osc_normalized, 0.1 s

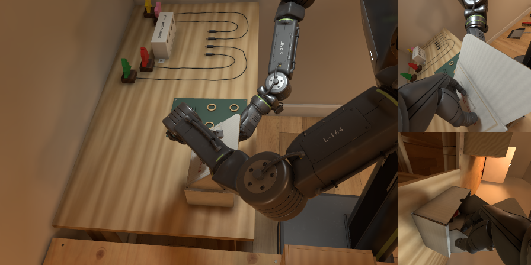R 423 -21 115, 81 -1 -58, 2 100 0, 8, tips 12 25 105, 13 54 105, 5 37 55, -8 35 49, -18 34 44. L 476 84 165, -11 26 -96, 0 97 26, 25, tips 13 -13 105, 13 -66 105, 6 -37 63, -8 -33 55, -18 -33 50. Base. Camera 344 646 983, 15 -61 -78, -99 -12 -10

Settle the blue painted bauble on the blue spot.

[-0.005, -0.004, 0.002, 0.000, 0.000, 0.000, 0.58, 0.000, 0.000, 0.000, 0.000, 0.000, 0.000, 0.000, 0.001, -0.007, 0.000, 0.000, 0.000, 0.000, 0.000, 0.000, 0.000, 0.000, 0.000, 0.000, 0.000, 0.000, 0.37, 0.000, 0.000, 0.000, 0.000, 0.000, 0.000, 0.000, 0.000, 0.000, 0.000, 0.000, 0.000, 0.000, 0.000, 0.000, 0.000, 0.000, 0.000]
